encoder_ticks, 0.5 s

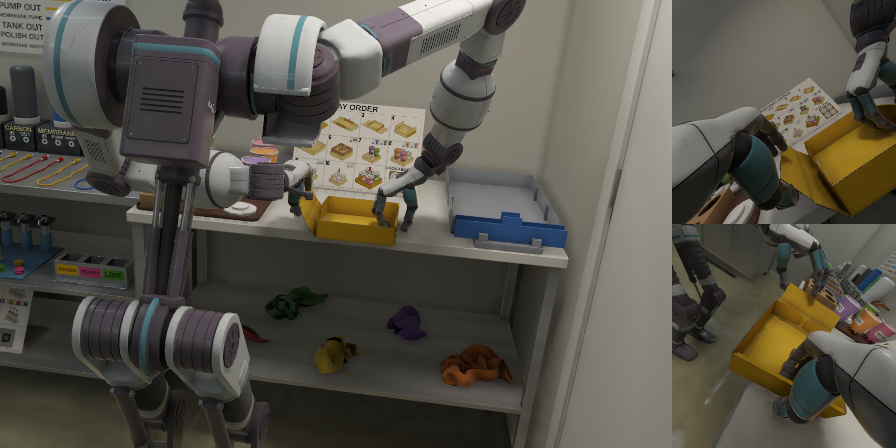R joints -31 135 2 102 5 34 54, 571 -395 824, -1 -6 -100, 5 100 -6, 29, tips 22 34 154, 30 85 155, 6 81 154. L joints 73 19 -97 129 -29 -104 85, 513 -137 894, 60 -7 -80, -79 9 -60, 61, tips 21 -17 153, 30 -98 155, 6 -98 154. Torso joints 466. Base. Camera -1121 -403 1452, 93 9 -35, 13 -99 6
1691,3585,2072,3203,2106,2434,2664,29,22,34,154,30,85,155,6,81,154,2875,2264,946,3512,1715,864,3011,61,21,-17,153,30,-98,155,6,-98,154,466,0,0,2048

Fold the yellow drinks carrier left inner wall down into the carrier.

1681,3587,2074,3204,2104,2417,2662,35,22,34,154,30,95,157,6,81,154,2871,2192,1084,3475,1927,843,2930,59,22,-18,153,30,-97,155,6,-98,154,465,0,0,2048
